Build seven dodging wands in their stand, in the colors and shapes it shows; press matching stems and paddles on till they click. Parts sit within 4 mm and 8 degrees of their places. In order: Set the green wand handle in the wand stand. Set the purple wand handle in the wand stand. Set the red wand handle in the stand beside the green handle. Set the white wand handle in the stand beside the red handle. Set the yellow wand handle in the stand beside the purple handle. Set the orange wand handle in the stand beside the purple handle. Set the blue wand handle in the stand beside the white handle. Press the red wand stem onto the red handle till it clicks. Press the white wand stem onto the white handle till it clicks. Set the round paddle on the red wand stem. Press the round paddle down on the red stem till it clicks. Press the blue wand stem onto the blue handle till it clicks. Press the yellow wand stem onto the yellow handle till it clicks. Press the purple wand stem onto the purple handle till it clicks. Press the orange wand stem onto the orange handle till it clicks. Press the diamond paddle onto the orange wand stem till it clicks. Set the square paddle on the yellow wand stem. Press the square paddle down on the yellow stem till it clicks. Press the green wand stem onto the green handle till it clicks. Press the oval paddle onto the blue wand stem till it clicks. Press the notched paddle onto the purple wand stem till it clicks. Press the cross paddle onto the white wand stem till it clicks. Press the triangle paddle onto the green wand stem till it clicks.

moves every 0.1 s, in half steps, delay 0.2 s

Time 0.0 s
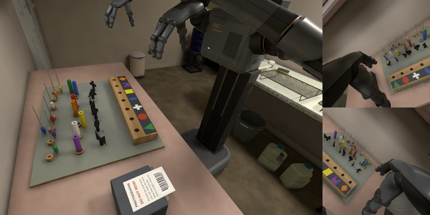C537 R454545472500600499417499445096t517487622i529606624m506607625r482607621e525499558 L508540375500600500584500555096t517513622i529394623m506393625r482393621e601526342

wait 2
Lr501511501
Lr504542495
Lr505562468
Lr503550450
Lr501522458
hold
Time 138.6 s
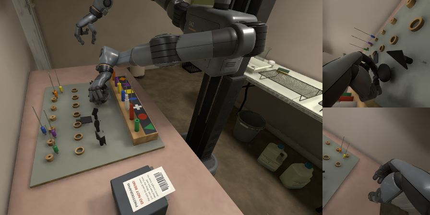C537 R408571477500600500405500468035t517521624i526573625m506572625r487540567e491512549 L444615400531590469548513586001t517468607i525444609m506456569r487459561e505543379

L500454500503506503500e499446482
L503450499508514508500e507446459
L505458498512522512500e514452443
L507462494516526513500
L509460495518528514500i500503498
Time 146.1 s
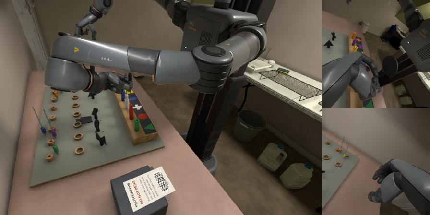C537 R408571476500600500405500468035t517521624i526573625m506572625r487540567e491511549 L480575374591539512525470408000t517461605i524451606m506455564r486457556e528538338

Lt501495498i499506497
Lt501492497i499508496
Lt502490496i499509495
Lt503489495i499510494
Lt504487494i499511492
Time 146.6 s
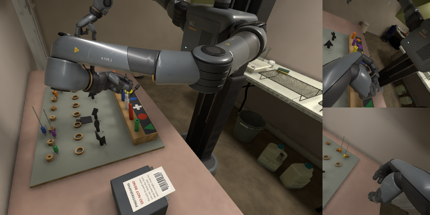C537 R408571477500600500405500468035t517521624i526573625m506572625r487540567e491511549 L480575374591539512525470408000t516460606i524452607m506455563r486457556e528538338

Li499510492
Lt503490495i499508494m500500499r500499499
Lt503496498i500503497m500499498r500499498
Lt502499499i500500499m500499497r500499498
Lt501502500i500498500m500500501r500501500
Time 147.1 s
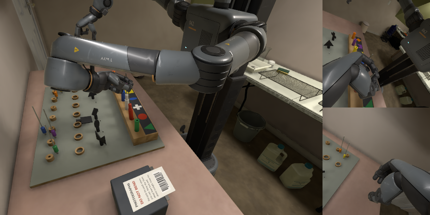C537 R408571477500600500405500468035t517521624i526573625m506572625r487540567e491511549 L480575374591539512525470408000t515459606i524452608m506455563r486457556e528538338

Lm500501504r500501503
Lt501500500i500501500m500501506r500502504
Lt502494497i500505497m500501504r500501504
Lt502493497i500506496m500500501r500500501
Lm500500498r500499499
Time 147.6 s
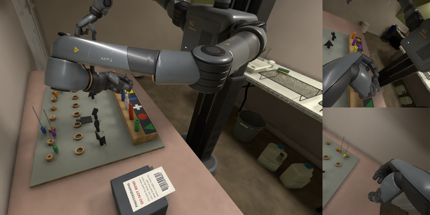C537 R408571477500600500405500468035t517521624i526573625m506572625r487540567e491511549 L480575374591539512525470408000t517460606i524451607m506455566r487458558e528538338

Lt502493497i500507496r500499498
Lt502491496i499508495m500500498
Lt503489494i499511493r500500499
Li499510493
Lt503496498i500503497m500500503r500501502
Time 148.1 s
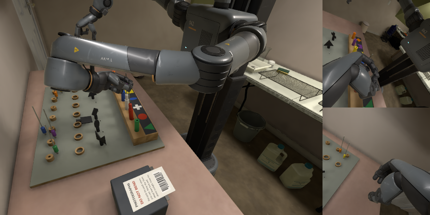C537 R408571477500600500405500468035t517521624i526573625m506572625r487540567e491511549 L480575374591539512525470408000t515458606i524451607m506455564r486457557e528538338

Lt502508501i501489501m500500506r500501505
Lt501516503i502481502m500500506r500502509
L500492500t501516503m500500506
L500468500t500509501m500500505
L503442499499500502500m500500504e506464492
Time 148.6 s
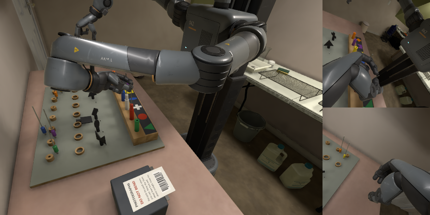C537 R408571477500600500405500468035t517521624i526573625m506572625r487540567e491511549 L480575374591539512525470408006t516469608i525438609m506456570r487460564e528538338

L509420495499498506500e516450483
L520414489501492513500t501499500i500501500
L546436470501488522500
L572466450502484527500
L583484440501482529500
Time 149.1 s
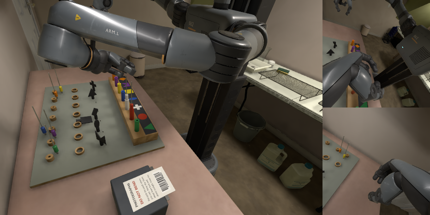C537 R407571477500600500405500468035t517521624i526573625m506572625r487540567e491511549 L483557372588546515530472409013t517474608i526433609m506456575r487460566e533529334

L584492441498482530500e637468459
L583496444495482531500
L582498446495482531500
L583500444495482531500
L583502444494482530500
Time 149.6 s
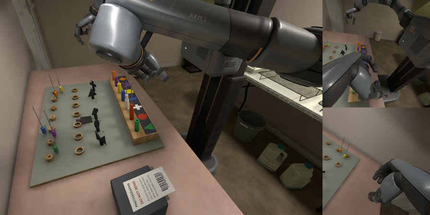C537 R408571476500600500405500468035t517521624i526573625m506572625r487540567e491511549 L505555357567569527552483416012t517473608i526434609m506456575r487460566e567521322

L585504443492484529500
L582504446490484528500
L573504453488482528500
L563504460489482526500
L551504468491486520500
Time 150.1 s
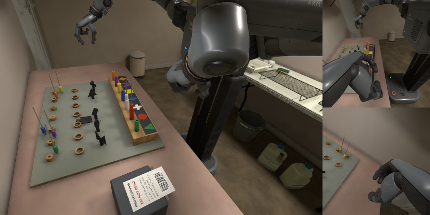C537 R408571476500600500405500468035t517521624i526573625m506572625r487540567e491511549 L526556343540586531568494427012t517473608i526434609m506456575r487460566e603509330

L536504476494492515500e542488538
L518502488495496507500
hold
hold
hold
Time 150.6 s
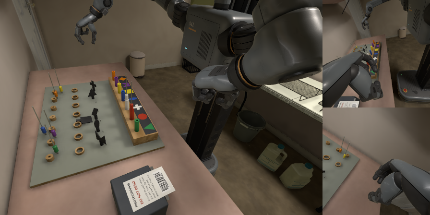C537 R408571476500600500405500468035t517521624i526573625m506572625r487540567e491512549 L536557336524593528575500434012t517473608i526434609m506456575r487460566e618502342

R507472503 L513506495
R517444507 L527512488
R518436508 L543522486
R519440506 L556532487
R515446504 L561550496
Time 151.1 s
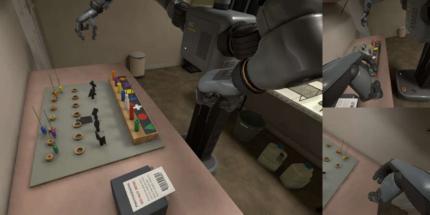C537 R410564478500600500405500468035t517521624i526573625m506572625r487540567e493511550 L539559335525593528575500434012t517473608i526434609m506456575r487460566e619501343

R513450506 L560566506
R510456507 L554576517
R510460507 L548582525
R509470504 L540584533
R506480501 L534582538
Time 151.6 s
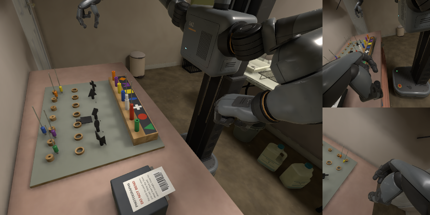C537 R414550479500600500405500468035t517521624i526573625m506572625r487540567e497509552 L555576336525593528575500434012t517473608i526434609m506456575r487460566e624498350

R502490501 L527584542
L522584544
L521582548
L520582550
L517582551499502502500
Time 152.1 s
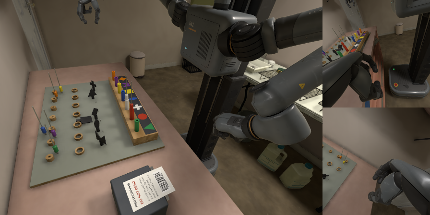C537 R415546480500600500405500468035t517521624i526573625m506572625r487540567e498508553 L563599347525593528575500434012t517473608i526434609m506456575r487460566e623498350

L515580550498502504500
L515580552496506509500
L514580554493510512500
L513580556493510512500
L511580555492510514500
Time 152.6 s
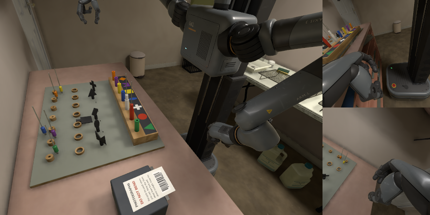C537 R415546480500600500405500468035t517521624i526573625m506572625r487540567e498508553 L567622361522594526573502431012t517473608i526434609m506456575r487460566e618502342

L511580555492510514500
L511578555492510514500
L510578557492512514500
L510580557490512513500
L510580557492510514500
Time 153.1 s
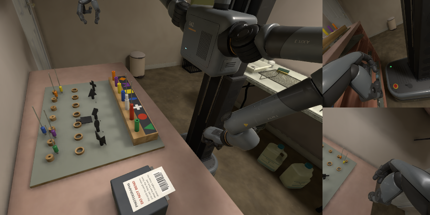C537 R415546480500600500405500468035t517521624i526573625m506572625r487540567e498508553 L570644376512598517565505424012t517473608i526434609m506456575r487460566e608516330

L512578558492510514500
L510578557492510514500
L510578557492510514500
L510578559493510512500
L510578557493512512500e485596520
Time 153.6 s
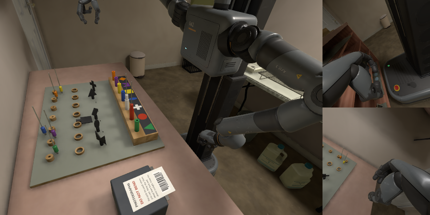C537 R415546480500600500405500468035t517521624i526573625m506572625r487540567e498508553 L573666392501600509556507418012t517473608i526434609m506456575r487460566e598540323

L512578558492512514500e495596531
L512578558492510514500e499592537
L512578558492510514500e501588544
L512578558493510512500e506584553
L511568550493510510500e508570551
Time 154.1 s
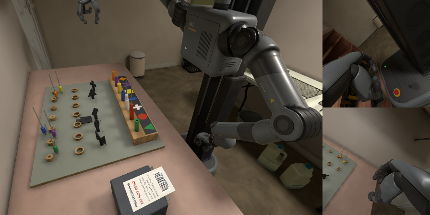C537 R415546480500600500405500468035t517521624i526573625m506572625r487540567e498508553 L575688407489599503547508412012t517473608i526434609m506456575r487460566e595567330

L510556542493508510500e511554546
L508544532496506509500
L506530522498504506500
L504516511
hold
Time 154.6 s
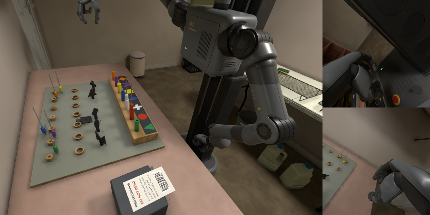C537 R415546480500600500405500468035t517521624i526573625m506572625r487540567e498508553 L577704419480598499539507408012t517473608i526434609m506456575r487460566e598585343

hold
hold
R500502500 L500502500
R500510500e500510500 L500510500e498510499
R500520500e500522500 L500520500e499522497
R500530500e500534500 L500530500e499532497
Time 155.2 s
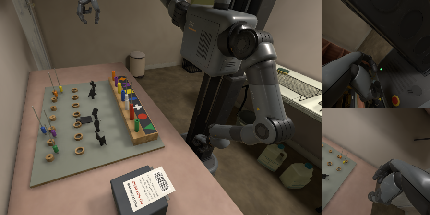C537 R415547480500600500405500468035t517521624i526573625m506572625r487540567e498508553 L577706420479598499539507408012t517473608i526434609m506456575r487460566e598587345

R500540500e500540500 L500540500e500540500
R502550501e502542501 L500548500e502546505
R500550500e502542501 L500550500e504546506
R500544500e500542500 L500546500e501544503
R500542500e500542500 L500544500e499542502
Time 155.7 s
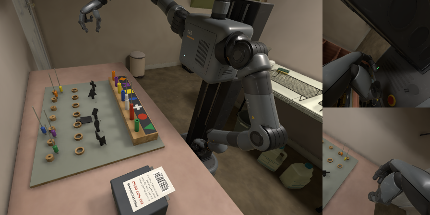C537 R415557480500600500405500468035t517521624i526573625m506572625r487540567e498517553 L577716420479598499539507408012t517473608i526434609m506456575r487460566e598596345

R500540500e500540500 L500540500e498540499
R500540500e500540500 L500540500e500540500
R500538500e500540500 L500538500e501538498
R500542500e500540500 L500540500e500540500
R500538500e500540500 L500538500e499538497
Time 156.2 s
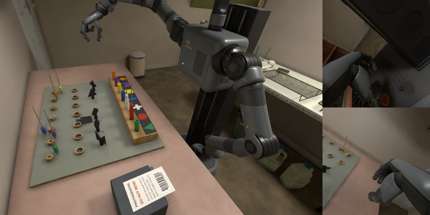C537 R415569480500600500405500468035t517521624i526573625m506572625r487540567e498528553 L577728420479598499539507408012t517473608i526434609m506456575r487460566e598608346

R500538500e500540500 L500540500e498540499
R501540498e500540500 L500542500e500540500
R501540498e500540500 L500540500e502540501
R500538500e500540500 L500538500e501538498
R500540500e500542500 L500540500e500540500
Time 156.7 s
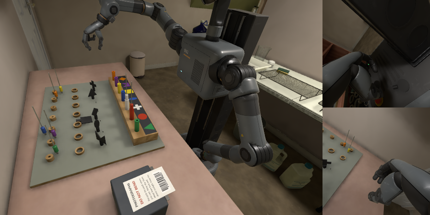C537 R415580480500600500405500468035t517521624i526573625m506572625r487540567e498539553 L577739420479598499539507408012t517473608i526434609m506456575r487460566e598619346

R500540500e500542500 L500540500e498540499
R500540500e500542500 L500540500e499540497
R500540500e500542500 L500540500e501540498
R500536500e500540500 L500536500e500538496
R500528500e500538500 L500526500e495532491
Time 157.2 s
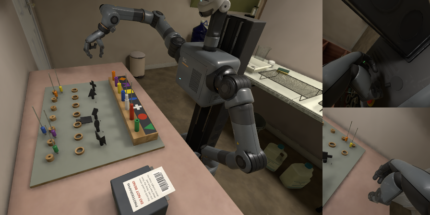C537 R415591480500600500405500468035t517521624i526573625m506572625r487540567e498551553 L577750420479598499539507408012t517473608i526434609m506456575r487460566e598630346

R500516500e500526500 L501516498e497520492
hold
hold
hold
L499502502
